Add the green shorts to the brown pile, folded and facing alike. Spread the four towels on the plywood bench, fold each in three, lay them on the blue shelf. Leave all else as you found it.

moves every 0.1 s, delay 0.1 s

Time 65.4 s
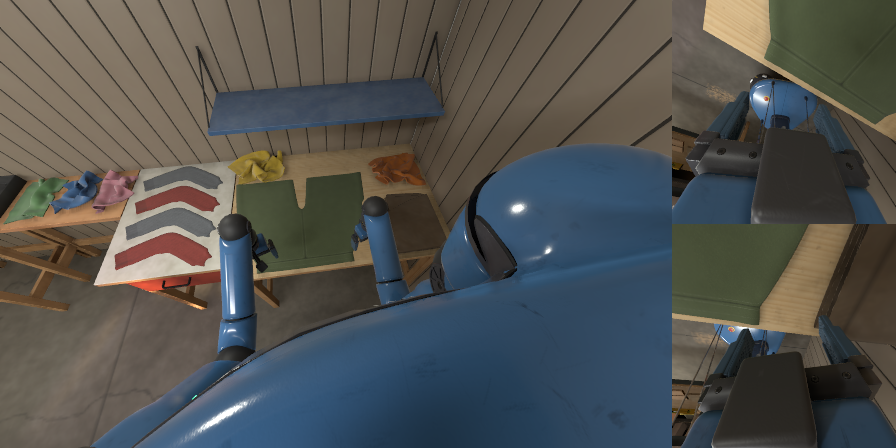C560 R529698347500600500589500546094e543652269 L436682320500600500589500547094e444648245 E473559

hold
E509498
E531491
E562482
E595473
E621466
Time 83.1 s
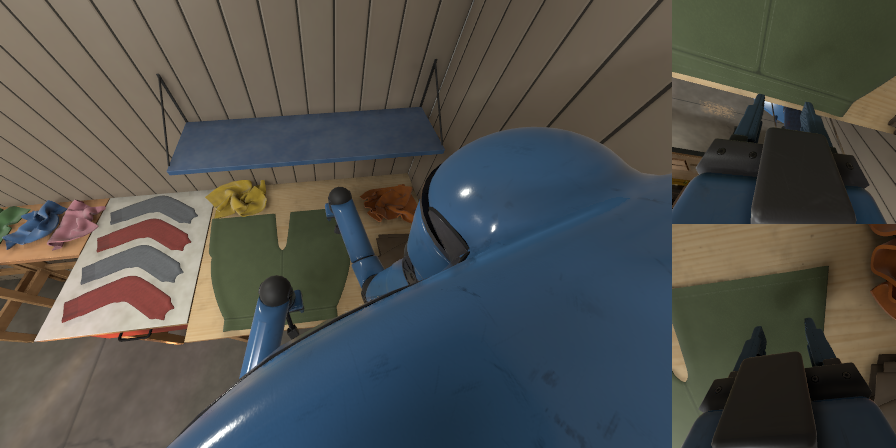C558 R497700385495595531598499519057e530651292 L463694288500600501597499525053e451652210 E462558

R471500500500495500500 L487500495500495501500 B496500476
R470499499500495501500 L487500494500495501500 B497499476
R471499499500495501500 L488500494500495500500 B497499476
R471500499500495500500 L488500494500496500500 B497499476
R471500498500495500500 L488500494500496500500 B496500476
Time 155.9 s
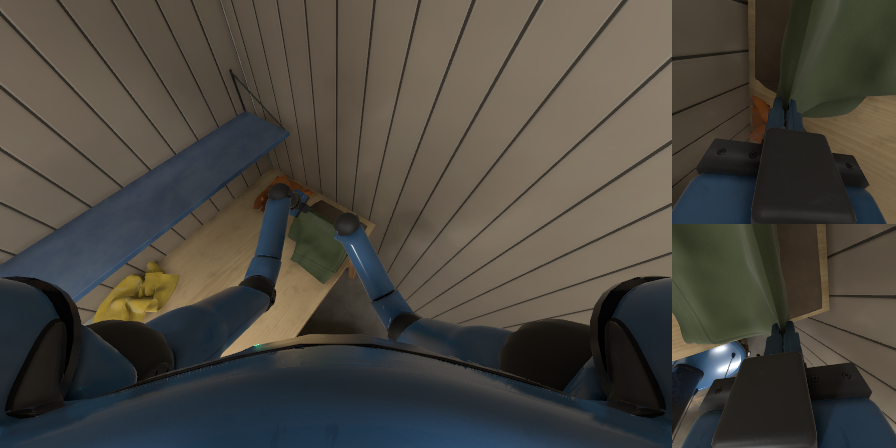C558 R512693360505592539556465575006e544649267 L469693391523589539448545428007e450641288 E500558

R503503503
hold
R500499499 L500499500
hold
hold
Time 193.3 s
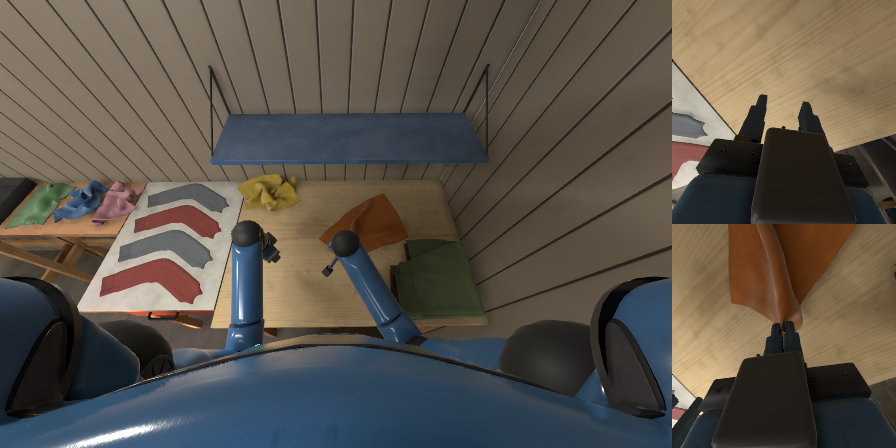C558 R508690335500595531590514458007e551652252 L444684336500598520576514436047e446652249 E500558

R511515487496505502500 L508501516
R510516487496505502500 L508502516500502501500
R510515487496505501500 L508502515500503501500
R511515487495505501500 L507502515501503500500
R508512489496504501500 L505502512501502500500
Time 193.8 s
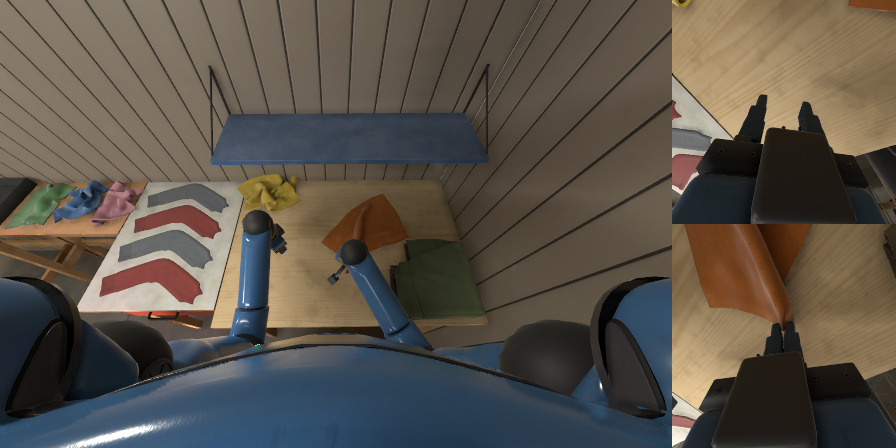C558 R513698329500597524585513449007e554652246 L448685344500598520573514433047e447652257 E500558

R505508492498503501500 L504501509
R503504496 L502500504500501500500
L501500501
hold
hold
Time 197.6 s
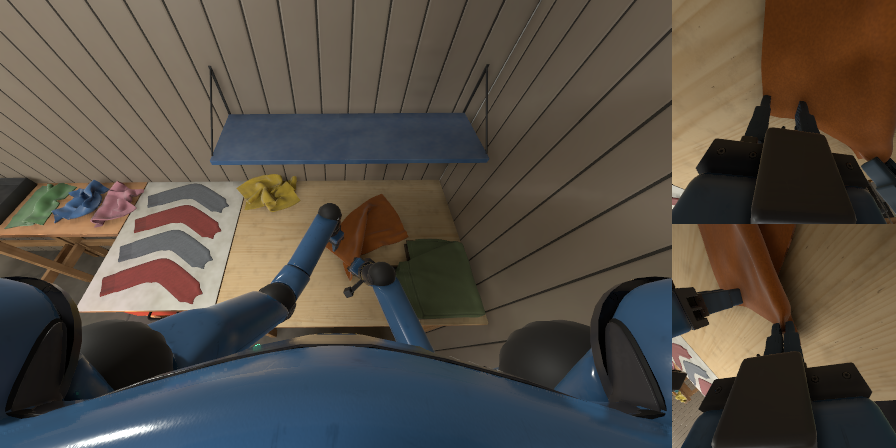C558 R516701326473588540576545453006e561650229 L495710356500600500578500438037e463643283 E500558

hold
L499502500500500500493
hold
hold
hold
L499503500500500500494
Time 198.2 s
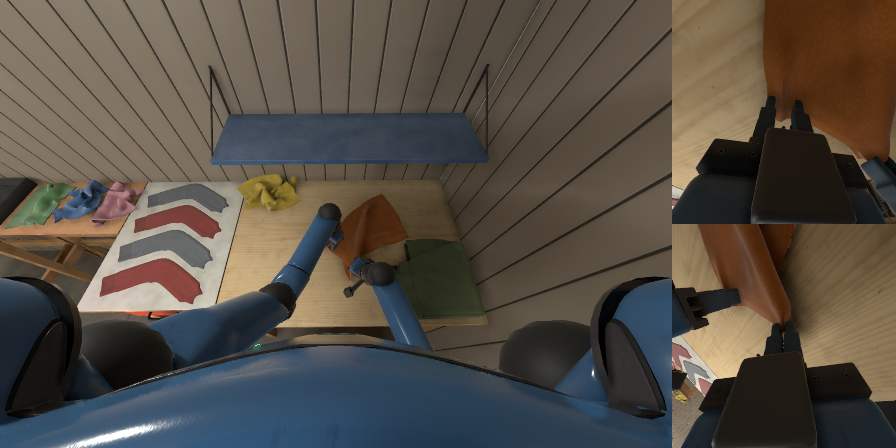C558 R516701326473588540576545454006e561650229 L495710356500600500578500438025e463643283 E500558

L499502500
L499502500500499501493
hold
L499502500500500500495
hold
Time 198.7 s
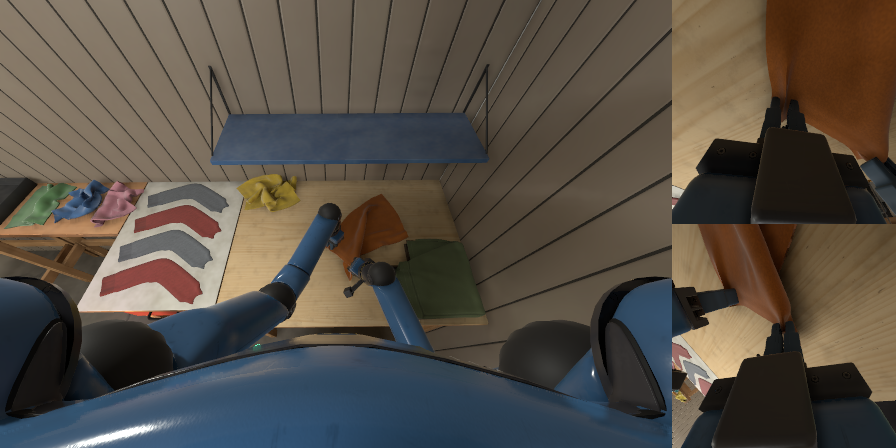C558 R516701326473588540576545454006e561650229 L495710356500600500579500438008e463643283 E500558

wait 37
L499503500
hold
L499502500
hold
hold
hold
hold
hold
hold
hold
hold
hold
hold
hold
hold
hold
hold
hold
hold
R500498500 L499500500
R500491500e500491500 L499493500e500491501
R501482500e500482500 L499484500500500501495e500481501
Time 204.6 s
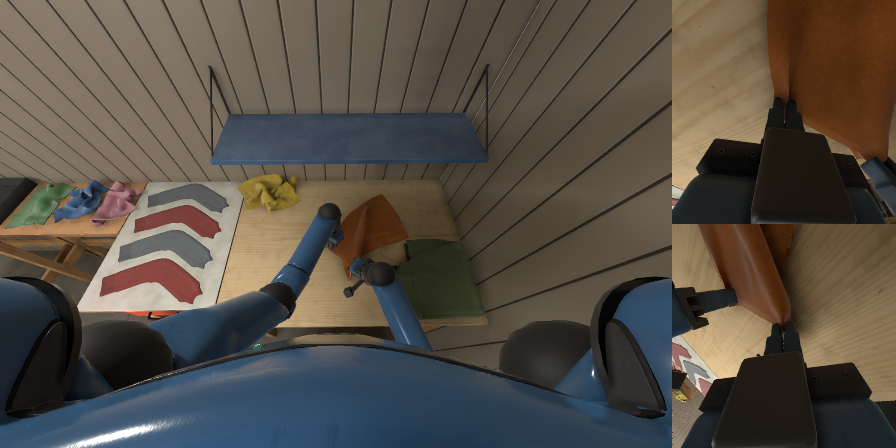C558 R516700326473588540576545454006e561649229 L495710355500600500579500438007e463642282 E500558

R501476499e500478500 L499477501e500477501
R500474498e500479500 L499474500e500479500
R500476499e500480500 L499476500e499480500
R501479500e500480500 L499479500e500480500
R501483500e500480500 L499483501e500480500
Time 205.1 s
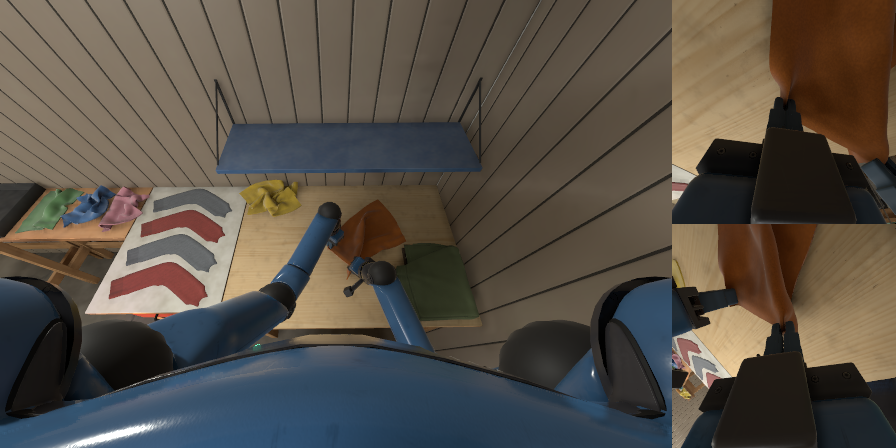C558 R516699326473588540576545454006e561649229 L495709355500600500579500438004e463642283 E500558

R500489499e500482500 L500489501e500482501
hold
hold
L499500501
hold
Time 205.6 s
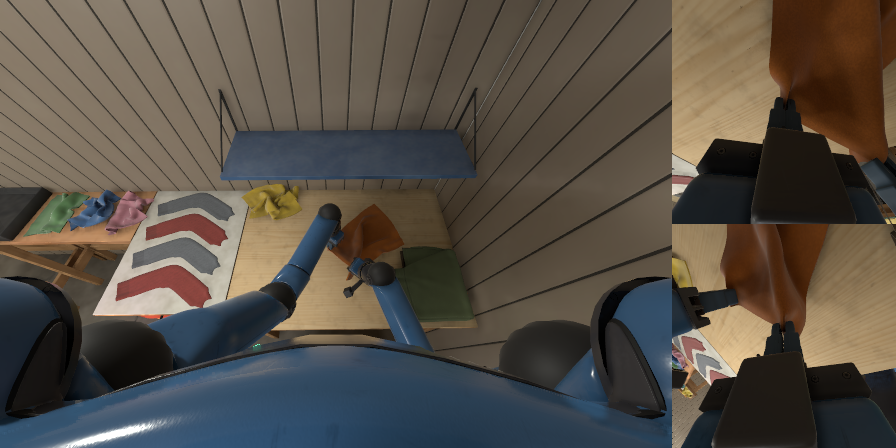C558 R515701326473588540576545454006e561650229 L495711355500600500579500438004e463643283 E500558

hold
hold
R499496502499500498500 L496493501501499498500
R498492506498499495500 L491486502502498495500
R495487510498497491500 L486479503503496493500
R493484512498496489500 L482474504503495491500
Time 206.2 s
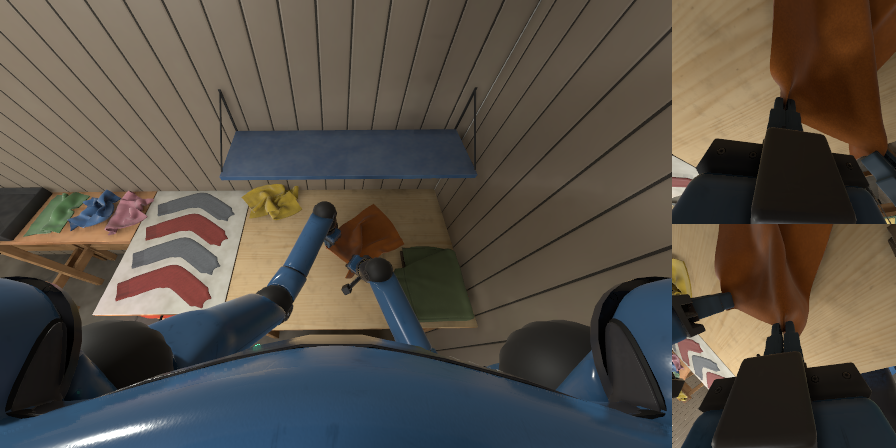C558 R514698329478590538580538455006e559651234 L491705356506600503581497441004e459645280 E500558

R492482513497496489500 L480472504503495490500
R492481514497496489500 L480471504503494490500
R492481515498495489500 L480471504503493491500
R491480516499493490500 L480471504504493492500
R489480517500491492500 L478473504505491493500
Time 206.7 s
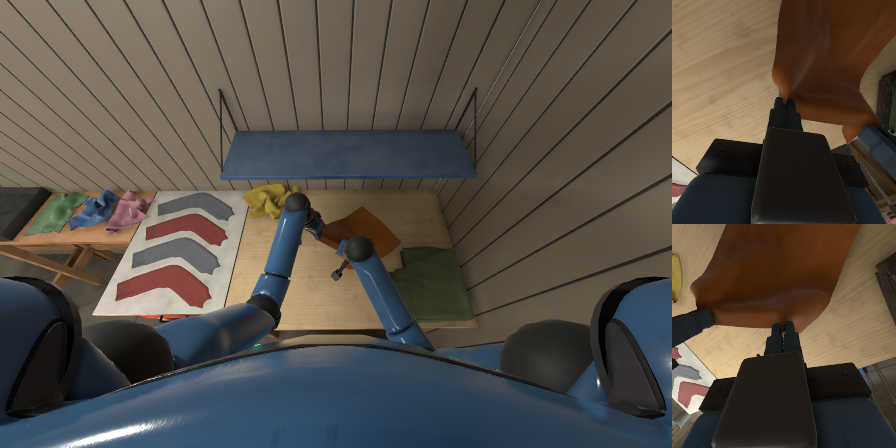C558 R509687337494594533591519462006e552652250 L481689358523597511585485450004e452647274 E500558

R487479519501490493500 L477474504505490494500
R486479520502489494500 L477476503504489496500
R485480520503488496500 L477477504504488498500
R486481519504488498500 L479480503505488498500
R486482518504487498500 L480482502505489499500
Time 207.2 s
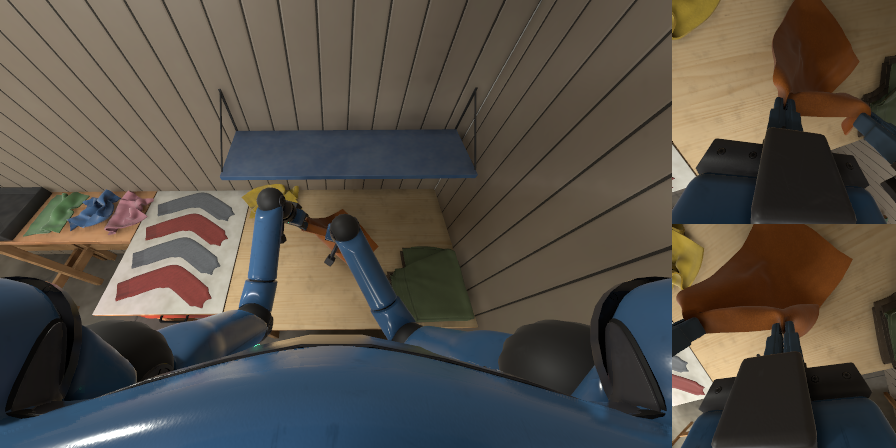C558 R502676348495593536598512483006e544650263 L468677360527593525593482467004e448649270 E500558

R486482517504487499500 L480482501504488500500
R487483515504487499500 L481483500504488500500
R489483513504487499500 L482484497504488500500
R490484509503488499500 L485484493503488500500
R495486500502488499500 L490486485502488500500
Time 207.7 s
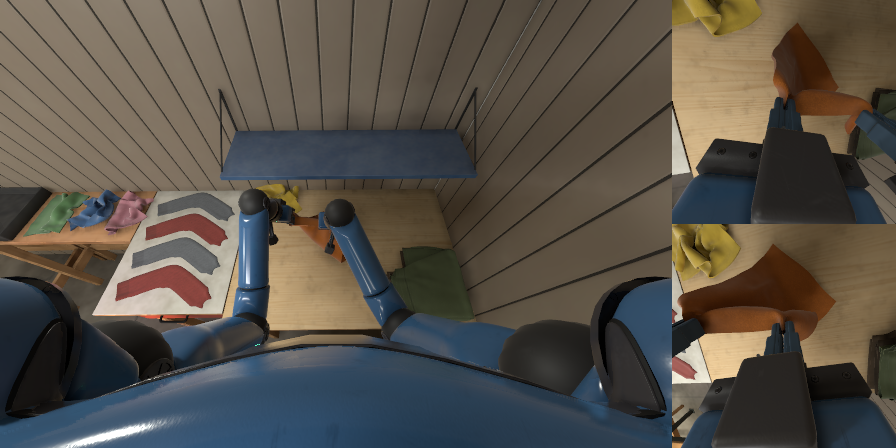C558 R494667355487591540599510509006e540648270 L459667359521590537598483487004e447650266 E500558

R499489491502489500500 L495490477502489500500
R504499482500492500500 L501499471500492500500
R508508475498494500500 L505508468498494501500
R509516473497496500500 L506516469496496501500
R509521474496498499500 L506521470495498500500
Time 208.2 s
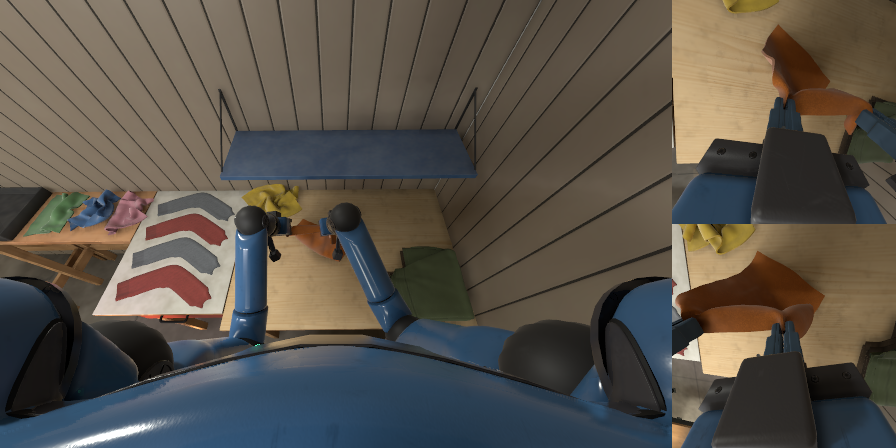C558 R496670344481591536596511525006e544650263 L459669343515591538598483502004e447652251 E500558

R508524474495499499500 L506524472495500500500
R508525474495500499500 L506526473495500501500
R508526474495501499500 L505527474495500501500
R508527474495501500500 L506527474494501500500
R508527474495501500500 L506527475494501500500
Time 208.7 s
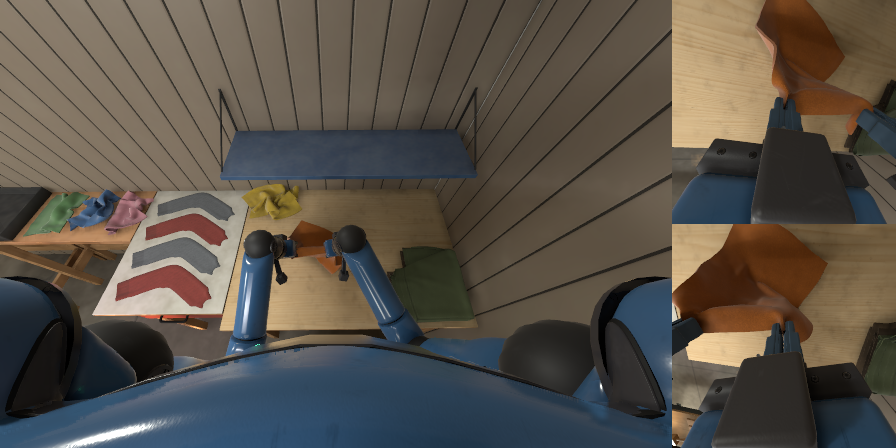C558 R499682332481594528596512524006e551652251 L463682330516594531598482503004e446652236 E500558

R508527474495501499500 L505527475495501500500
R508527474495501499500 L505527475495502500500
R507527475496501499500 L505527475495502501500
R507527474496501499500 L504527475495501501500
R506527474495501500500 L503528475495501500500
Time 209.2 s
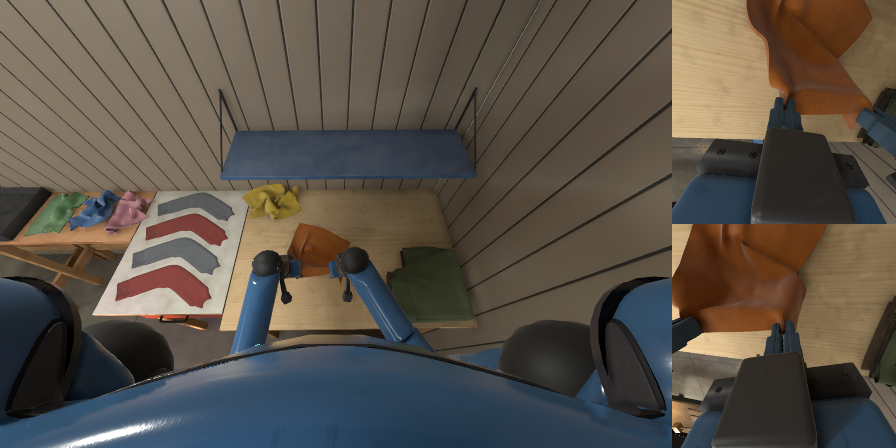C558 R503698317482597519596513523006e558652241 L466698315517596521598482503004e443650226 E500558

R506527474495501500500 L503527475496502500500
R506527474496501499500 L503527474496502501500
R505526473496501499500 L502527474496502501500
R504526473496502500500 L502527474496502500500
R504525473497502500500 L502526474496502500500
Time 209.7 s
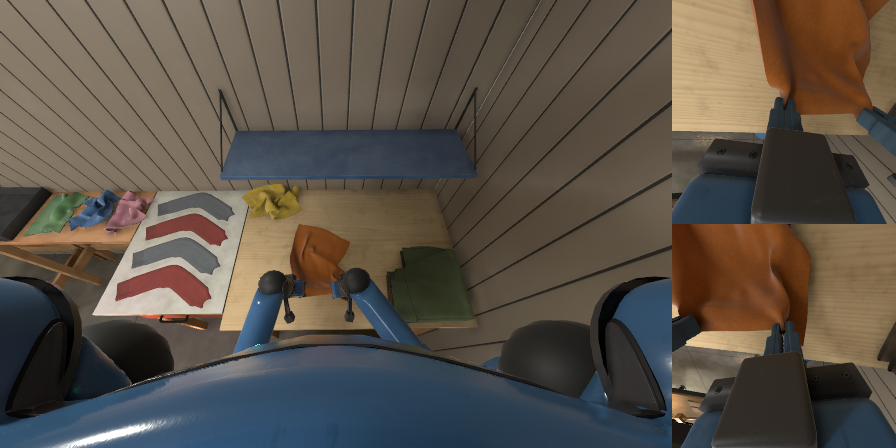C558 R504712303482598512597515520006e564651234 L468712302518597514598482501004e440647217 E500558

R504525472497501500500 L501525473496501501500
R504524471497501500500 L500525471497501501500
R503522471 L500523472498501500500
R502518475499500499500 L500518476498501500500
R502512482499500499500 L499512481
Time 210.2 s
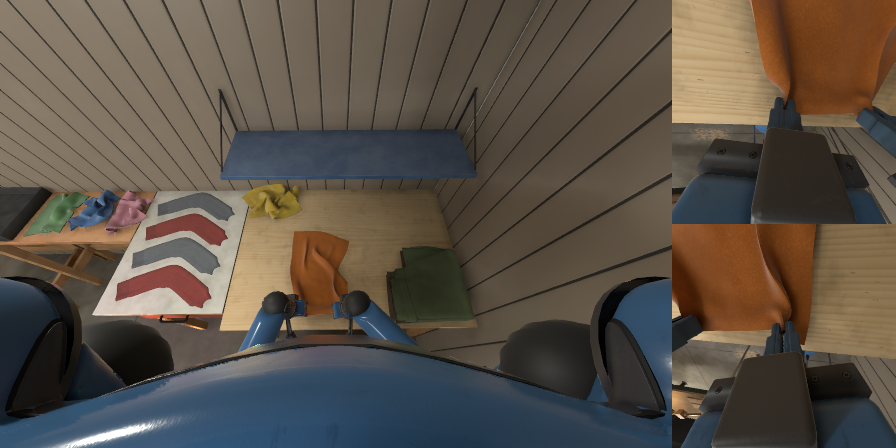C558 R505723290483598509597515520006e571649230 L469723290518598510598482501004e436644210 E500558

R502506491 L499507490
R502503496499501500500 L499503496
hold
hold
hold
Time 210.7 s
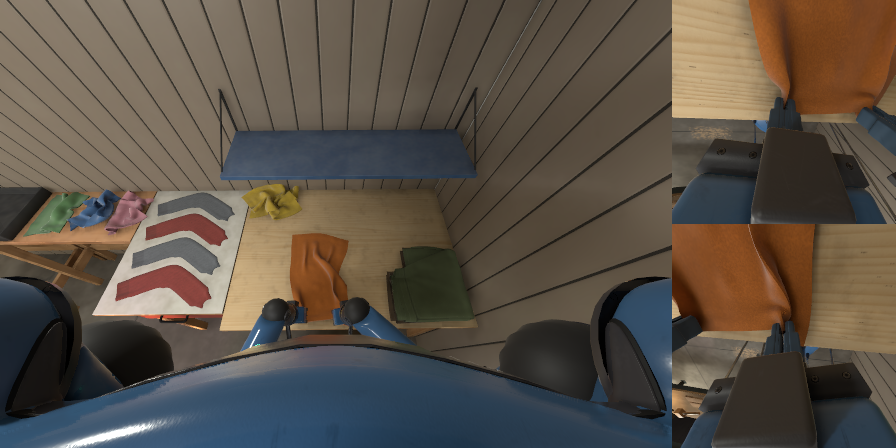C558 R505725287482598508597516519006e572649229 L469724287518598510598482501004e435644208 E500558

R500500500500500500500 L500500500500500500500
hold
hold
hold
R500500500500500500500 L500500500500500500500
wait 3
R501500500500500500507 L500500499500500500510
R503500499500501499500 L499501498499500501509
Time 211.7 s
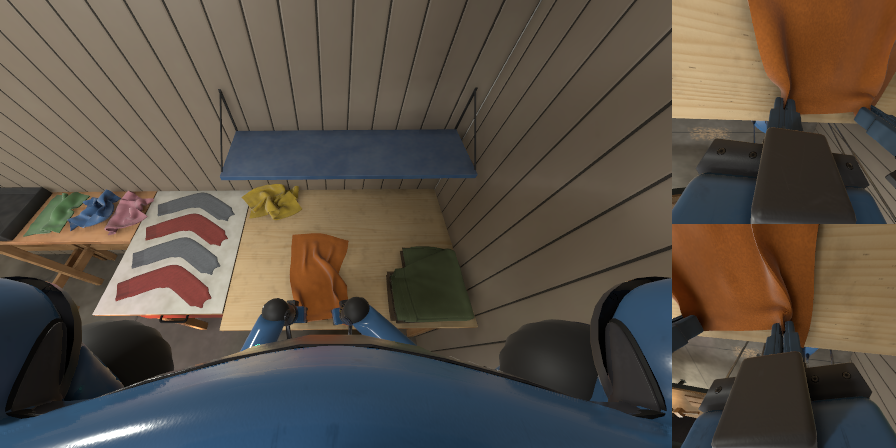C558 R504725288482598508597516520006e572649230 L469724288518598510598481501004e435644208 E500558

R504501498500501499520 L498502498498500502523
R504501498 L499501498
R502500499500500500518 L500500499500501500536
L500500499500501500500
R500500500
